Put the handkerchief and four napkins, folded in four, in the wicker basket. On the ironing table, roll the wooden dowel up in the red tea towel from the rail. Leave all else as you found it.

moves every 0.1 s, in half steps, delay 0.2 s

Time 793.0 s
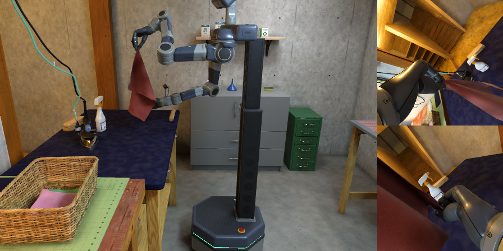C518 R422618707430527434432500573000t516541625i521555625m504549626r487551622l472552609e539601766 L424526694473591469596523484000t515459626i522449626m504452626r487453622l473452609e471529642

Ri500494499
Ri500493499
Rt501509497i499495498
Rt501514496i499493498m501497499
Rt502520493i498490496m501496498
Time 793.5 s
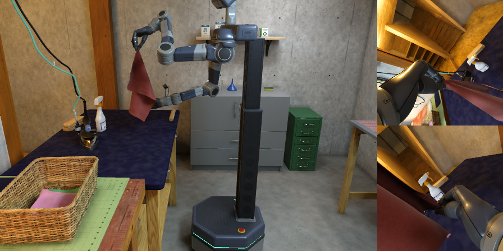C518 R422618707430527434432500573000t515541626i522553626m504548625r487547622l473549609e539601766 L424526694473591469596523484000t515459626i522449626m504452626r487453622l473452609e471529642

Rt502520493m501495498
hold
hold
hold
hold
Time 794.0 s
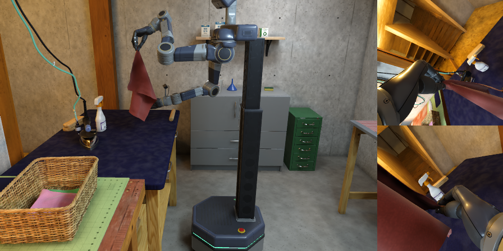C518 R422618707430527434432500573000t515545625i521555627m505548626r487547622l473549609e539601766 L424526694473591469596523484000t515459626i522449626m504452626r487453622l473452609e471529642

hold
hold
hold
hold
hold
